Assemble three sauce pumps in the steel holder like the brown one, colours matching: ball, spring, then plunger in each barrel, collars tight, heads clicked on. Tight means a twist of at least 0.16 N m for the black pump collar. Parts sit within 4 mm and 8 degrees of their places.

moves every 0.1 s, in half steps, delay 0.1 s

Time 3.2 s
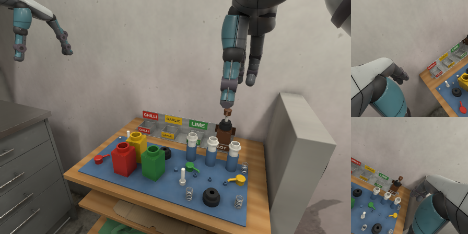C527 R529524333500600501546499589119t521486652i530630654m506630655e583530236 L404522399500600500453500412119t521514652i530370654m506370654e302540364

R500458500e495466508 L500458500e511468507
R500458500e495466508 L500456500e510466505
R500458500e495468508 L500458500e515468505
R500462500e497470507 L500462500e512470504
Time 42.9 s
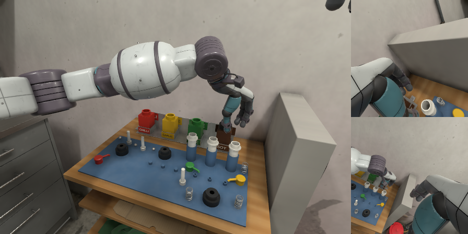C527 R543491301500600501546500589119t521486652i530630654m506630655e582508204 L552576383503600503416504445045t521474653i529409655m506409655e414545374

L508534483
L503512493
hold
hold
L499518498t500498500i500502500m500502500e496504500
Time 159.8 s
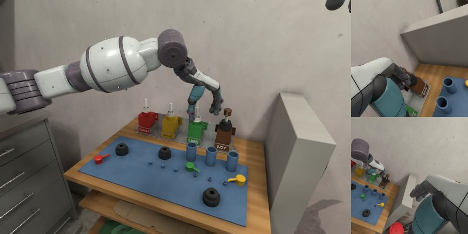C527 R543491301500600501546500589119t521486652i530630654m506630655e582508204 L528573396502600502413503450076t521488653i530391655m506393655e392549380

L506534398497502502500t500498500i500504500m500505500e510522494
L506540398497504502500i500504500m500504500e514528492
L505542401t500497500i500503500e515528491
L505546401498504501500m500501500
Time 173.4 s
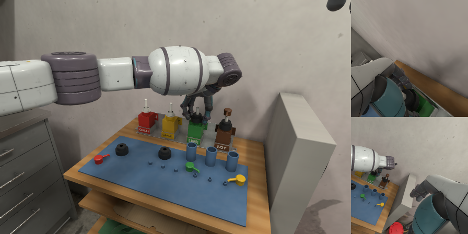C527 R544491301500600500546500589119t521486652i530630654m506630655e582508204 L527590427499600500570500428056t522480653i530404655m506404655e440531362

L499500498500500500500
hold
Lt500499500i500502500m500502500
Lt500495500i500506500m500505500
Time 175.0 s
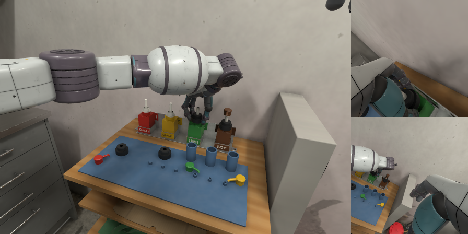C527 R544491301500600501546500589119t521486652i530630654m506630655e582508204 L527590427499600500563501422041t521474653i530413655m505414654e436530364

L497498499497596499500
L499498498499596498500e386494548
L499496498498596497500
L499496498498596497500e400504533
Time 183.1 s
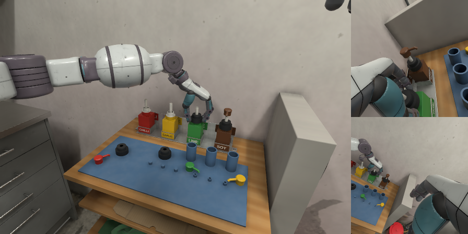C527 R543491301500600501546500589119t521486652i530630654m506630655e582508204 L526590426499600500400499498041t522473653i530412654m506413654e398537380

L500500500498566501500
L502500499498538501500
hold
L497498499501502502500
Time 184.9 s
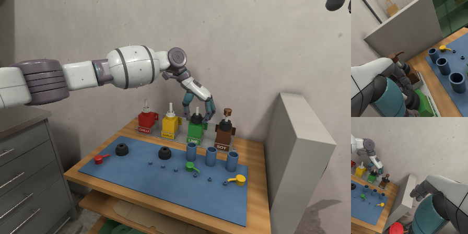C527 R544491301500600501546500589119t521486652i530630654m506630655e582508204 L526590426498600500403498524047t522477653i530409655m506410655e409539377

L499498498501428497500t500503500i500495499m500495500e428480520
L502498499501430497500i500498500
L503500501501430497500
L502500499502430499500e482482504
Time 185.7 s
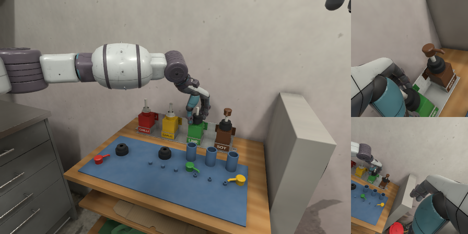C527 R543491301500600501546500589119t521486652i530630654m506630655e582508203 L526590426499600499432499427056t522480653i530404655m506404655e394532381

L503498501503410501500e568482484
L501502502502406503500
L502500503502404503500e600492467
L503500501502404503500
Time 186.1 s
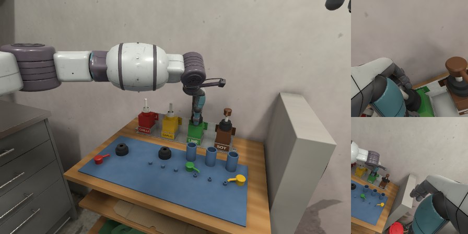C527 R543491301500600501546500589119t521486652i530630654m506630655e582508204 L526590426500600499490499400056t522480653i530404655m506404655e406529378

L501498502502404503500
L500500500502406503500e621504440
L500502500500412504500
L502500499500442504500
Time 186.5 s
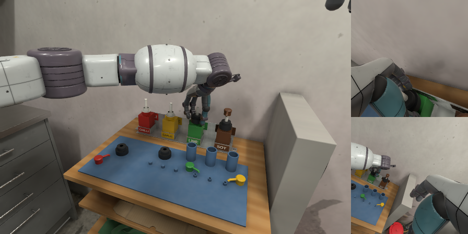C527 R543491301500600500546500589119t521486652i530630654m506630655e582508204 L526590427501600500555499417056t522480653i530404655m506404655e428530369

hold
L497500499502496503500
hold
Lt500499500i500502500m500502500
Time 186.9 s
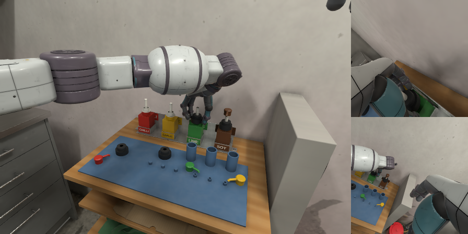C527 R543491301500600501546500589119t521486652i530630654m506630655e582508203 L526590427499600500569500428056t522480653i530404655m506404655e439530362

Lt500495500i500505500m500505500
Li500505500m500505500
Li500506500m500505500
Lt500501500i500506500m500505500
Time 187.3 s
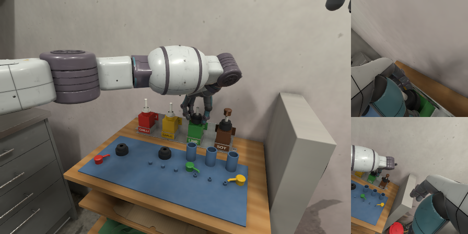C527 R543491301500600501546500589119t521486652i530630654m506630655e582508203 L526590427499600500569501428048t522477653i530409655m506408655e439531362

Li500506500m500505500
Li500500499m500505500
Li500499500m500505500
Lm500505500
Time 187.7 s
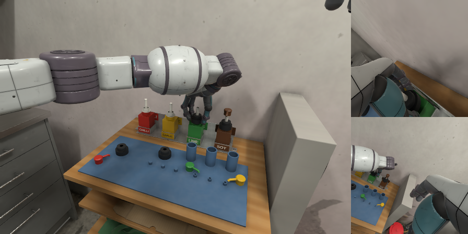C527 R543491301500600501546500589119t521486652i530630654m506630655e582508203 L526590427499600500569501428046t522479653i530412654m506414655e439531362

Lt500495500i500503500m500501500
Lt501484498i500510498m500503498
Lt501475495i500516496m500506497
L500500500500504500500t501474495i500516496m501509497
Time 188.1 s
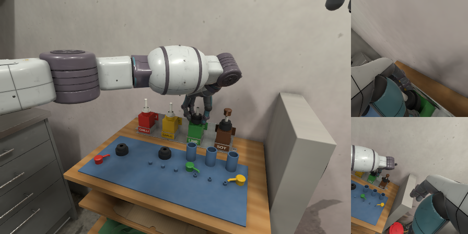C527 R543491301500600501546500589119t521486652i530630654m506630655e582508203 L526590427499600500569501428042t522477653i530413655m506415655e439530362

L500500500500534500500t502474494i499517496m501511497
L500500500498570501500t502474494e408490556
L497500499497590499500i499517496
L497500499497594499500
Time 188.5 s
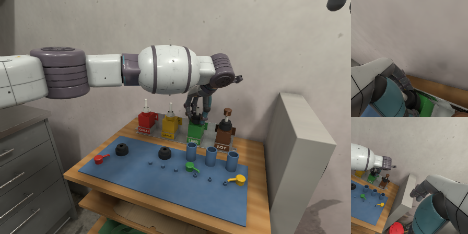C527 R543491301500600501546500589119t521486652i530630654m506630655e582508203 L526590427498600500542501409041t522475653i530414655m506415655e430530368

L499498498498596497500e386494548
L500500496498596497500
L498500497498596497500e402504532
L498500497496594498500
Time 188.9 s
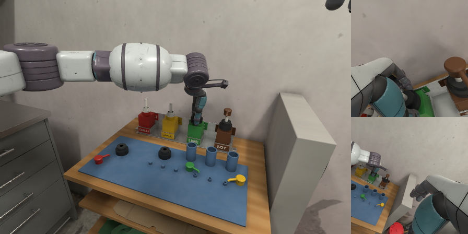C527 R543491301500600501546500589119t521486652i530630654m506630655e582508203 L526590426497600500475500403041t522475653i530414655m506415655e408529378

L497498499496590498500e435510516
L497500499498584497500e451506511
L497500499498578497500
L497500499496574498500
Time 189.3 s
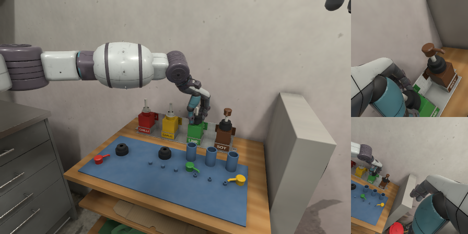C527 R543491301500600501546500589119t521486652i530630654m506630655e582508203 L526590426498600501423499437041t522475653i530414655m506415655e395530381

L496500500495572499500
L497500502497570499500e516530495
L498500501497570499500
L497500499497572502500
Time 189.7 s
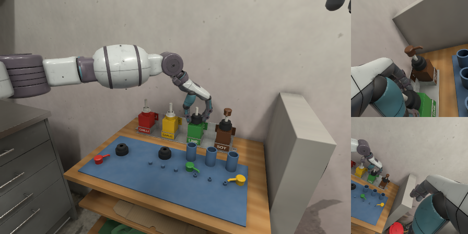C527 R543491301500600501546500589119t521486652i530630654m506630655e582508203 L526590426499600501401499483041t522475653i530414655m506415655e395536381

L497502499497574502500
L498502501498576501500
L498502501498556501500e582488473
L499502498499526503500
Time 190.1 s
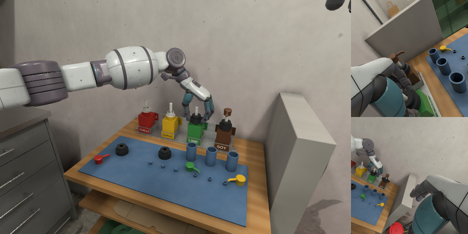C527 R543491301500600501546500589119t521486652i530630654m506630655e582508204 L526590426500600500406500535041t522476653i530414655m506415655e408540377

hold
Lt500478496i499515497m500509497
Lt500479496i499514497
Lt500480496m501508497
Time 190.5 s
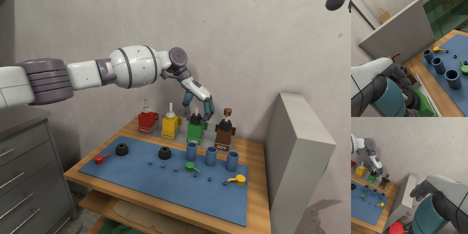C527 R543491301500600501546500589119t521486652i530630654m506630655e582508203 L526590425500600500409500541041t522476653i530414655m505415655e413538375

Lt500491499i500506499m501504499
Lt501500500i501500500m501500500
Li500499500
L498502501501498502500t501500500m500499500
L498502501501496502500t500501500i500499500
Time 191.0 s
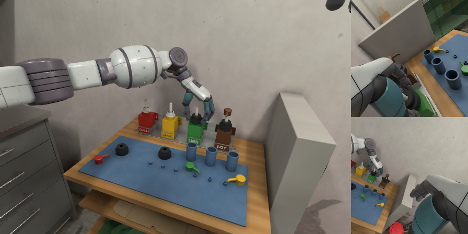C527 R543491301500600501546500589119t521486652i530630654m506630655e582508203 L526590426499600500409499541044t522477653i530412655m506414655e413538375

L498502501500494500500t500502500i500499500m500498500
L500500500500474500500t500505500i500494500m500494500
L501500502500446500500t500505499i500491499m500489499
L498498501502428499500t500503499i500493499m500492499
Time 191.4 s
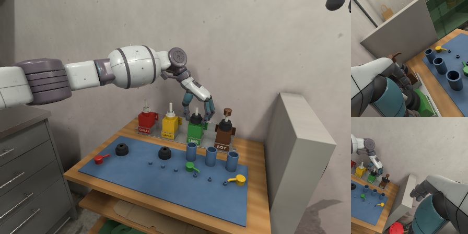C527 R543491301500600501546500589119t521486652i530630654m506630655e582508203 L526590426499600500405499533049t522479653i530409655m506411655e410539376

L497498499502426499500t499500500i500498500m500496500e422480522
L501498497501428497500t500498500
L503498498501430497500m500501500
L504500500501430497500t500499500
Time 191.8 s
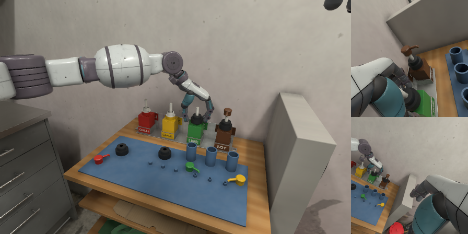C527 R543491301500600501546500589119t521486652i530630654m506630655e582508204 L525590426498600500402498482058t521481653i530403655m506403655e396535381

L503498501502430499500
L501498502502426499500
L503496501502422499500
L503500501503416501500
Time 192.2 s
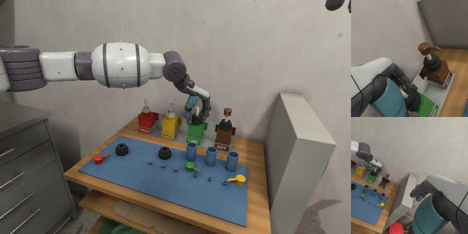C527 R543491301500600501546500589119t521486652i530630654m506630655e582508204 L526590426499600499424499435057t522480653i530404655m506404654e394530382

L504500500503410501500
L504498500503406501500e581486479
L503498501504406502500
L501498502502406503500
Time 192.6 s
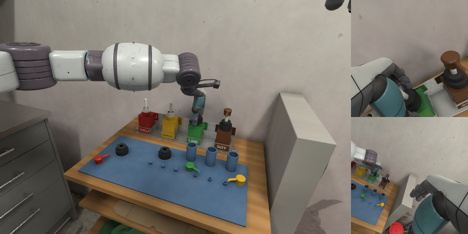C527 R543491301500600500546500589119t521486652i530630654m506630655e582508204 L526591426500600499477499403057t522480653i530404655m506404654e405528379

L503502501502404503500e614502452
L503500501502404503500
L503498501502406503500
L502500499500432504500
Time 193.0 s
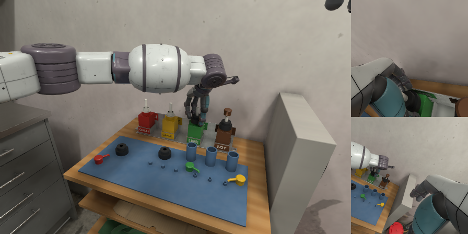C527 R543491301500600500546500589119t521486652i530630654m506630655e582508204 L526590427501600500544499410057t522481653i530404655m506404654e426529370

L501500497
L499498498502492503500
hold
L498500501
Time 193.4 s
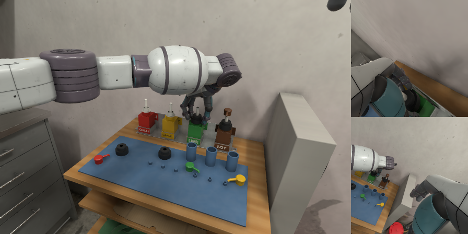C527 R544491301500600501546500589119t521486652i530630654m506630655e583509204 L526590427499600500569501427057t521481653i530404655m506404654e439530363

hold
hold
hold
L502500499
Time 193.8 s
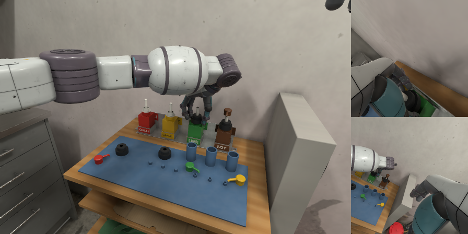C527 R543491301500600501546500589119t521486652i530630654m506630655e582509204 L526590427499600500569501428057t521481653i530404655m506404654e439530362

hold
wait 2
Lt500498500i500503500m500502500
Lt500495500i500506500m500505500
hold
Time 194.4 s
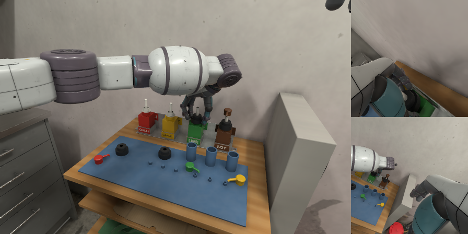C527 R543491301500600501546500589119t521486652i530630654m506630655e582509204 L526590427499600500569501428056t522480653i530404655m506404654e439530362

Lt500496500i500506500m500505500
Lt500502500i500506500m500505500
Lt500502500i500506500m500505500
Li500501499m500505500
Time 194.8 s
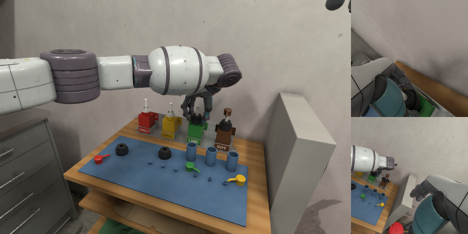C527 R543491301500600501546500589119t521486652i530630654m506630655e582509204 L526590427499600500569501428046t522477653i530411655m506410654e439530362

Lm500505500
Li500499500m500505500
Lt500496500i500502500m500500499
Lt501486499i499508499m500502499
Lt502476496i499514497m500505498
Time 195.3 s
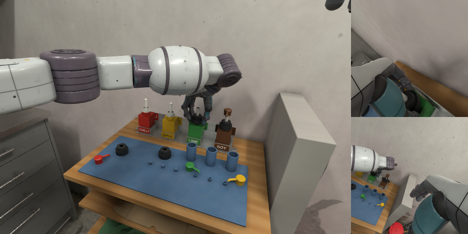C527 R543491301500600501546500589119t521486652i530630654m506630655e582509204 L526590427499600500569501428045t521480653i530413655m506415655e439530362

L501500502500512500500t502473494i499516495m500509497
L501500502499546498500e436488541
L498500501497578499500t502474494i500519495m501511497
L497500499497592499500
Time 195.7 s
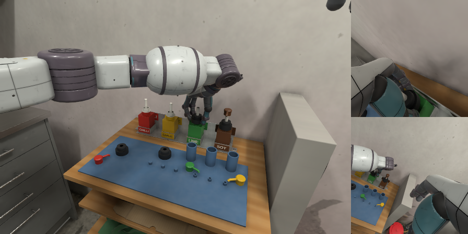C527 R544491301500600501546500589119t521486652i530630654m506630655e582508204 L527590427499600500558501419041t521475653i529414654m505415654e434529366

L499500498499594498500e387490553
L501498497498596497500
L499500498498596497500
L499500498498594497500e403508529
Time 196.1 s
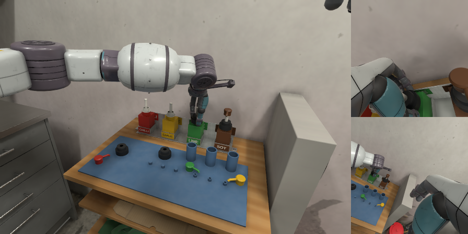C527 R543491301500600501546500589119t521486652i530630654m506630655e582508203 L527590427498600500495500400041t522476653i530415654m506415654e412527376

L498498497498592497500
L499500498496586498500e443506514
L497500499496580498500e459506509
L498498501498574497500
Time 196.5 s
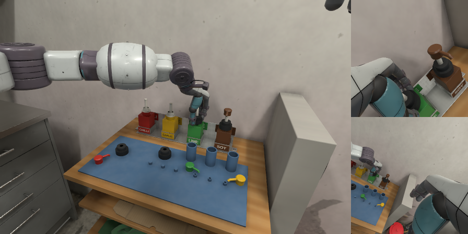C527 R543491301500600501546500589119t521486652i530630654m506630655e582509204 L527591426498600501435499424041t522476653i530415654m506415654e397529381

L498500501496572498500
L498500501496570498500
L498500501497570499500e519532493
L500500500497570499500
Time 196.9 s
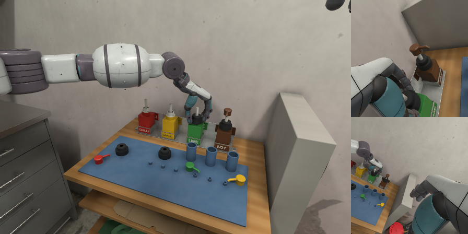C527 R543491301500600501546500589119t521486652i530630654m506630655e582508203 L527591426499600500406499467041t522476653i530415654m506415654e394534381

L500500500497572499500
L500502500498574501500t500473494i499517496
L500502500498574501500
L499502498498550501500
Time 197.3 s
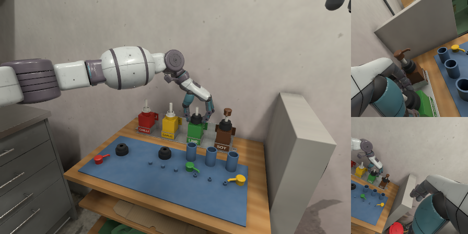C527 R543491301500600501546500589119t521486652i530630654m506630655e582508204 L526591426500600500402500518041t522476653i530415654m506415654e405539378

L499502498
L498500501499504503500
Lt501476495i500516496m500509497
Lt501482497i500513497m500508498
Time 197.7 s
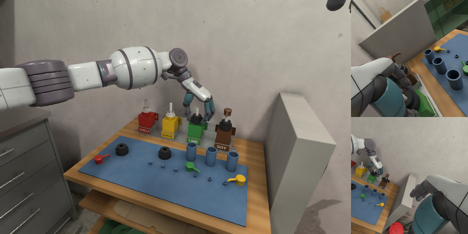C527 R543491301500600501546500589119t521486652i530630654m506630655e582508204 L527591426500600500408500540041t521476653i530415655m506415655e414539375

Lt501485497i500510497m500506498
L500502500501500502500t500494499i499504499m500502499
Lt500499500i499500500m501500500
Lt500501500i500499500m500499500
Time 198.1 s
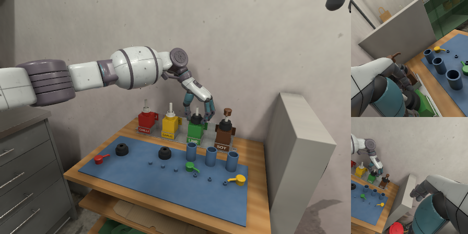C527 R543491301500600501546500589119t521486652i530630654m506630655e582508204 L527591426499600500408499540042t521477653i530414654m505415654e415539375

Li500499500m500499500
L500500500500498500500i500499500m500499500
L500500500500492500500t500502500i500498500m500497500
L498500501501466502500t500505500i500492500m500492500
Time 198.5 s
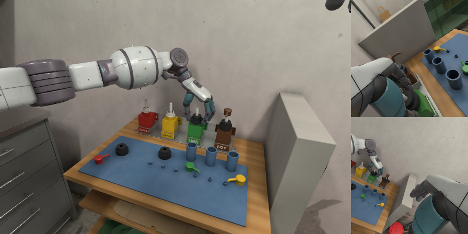C527 R543491301500600501546500589119t521486652i530630654m506630655e582508204 L527591426499600500408499540046t521479653i530412655m506413655e414539375

L498500501501440502500t500506500i500491500m500490500
L497498499502428499500t500502500i500494500m500493500e413492527
L501496497501428497500t500499500
L502496499501430497500t501497500
